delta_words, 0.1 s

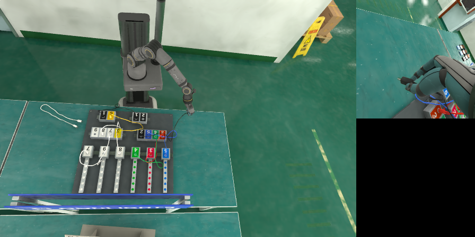R 260 1228 701, -10 99 12, 49 15 -86, 2, tips 14 29 104, 13 49 105, 5 38 53. Base. Camera 1366, 13 88 46, 99 -15 0

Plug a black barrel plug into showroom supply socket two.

R left 31 up 1 near 1 tipnear 7 ccw 4 tipleft 8 close 2t502508497i501493498m500500500 B500500500
